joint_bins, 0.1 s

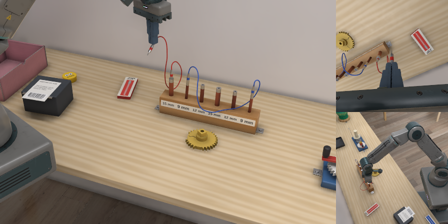R joints 24 36 33 94 -24 55 19, 610 -9 242, 5 -1 -100, 4 100 -1, 0. Torso joints 555. Base. Camera -204 -803 756, 62 55 -56, 68 -74 2

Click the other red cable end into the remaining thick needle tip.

137 128 131 125 125 116 119 0 128 128 128 128
